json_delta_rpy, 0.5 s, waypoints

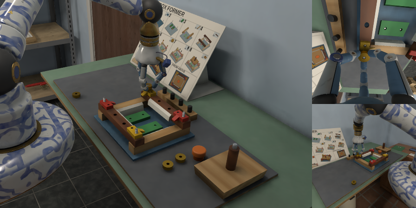R 527 91 99, 1 2 -100, -91 42 0, 23, tips 0 -18 146, 16 10 146, -19 10 147. Base. Camera 1 -744 609, 48 71 -51, 84 -54 3

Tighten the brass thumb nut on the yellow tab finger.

{"arm": {"position": {"x": -1.5, "y": -0.4, "z": 2.3}, "rotation": {"roll": 0.0, "pitch": 0.0, "yaw": 12.5}, "grip": 0.18, "thumb": {"thumb_x": 0.0, "thumb_y": -2.4, "thumb_z": -0.2}, "index": {"index_x": 1.0, "index_y": 0.9, "index_z": 0.0}, "middle": {"middle_x": -1.8, "middle_y": 1.1, "middle_z": 0.3}}, "base": {"forward": 0.0, "left": -0.1, "turn_left": 0.0}}
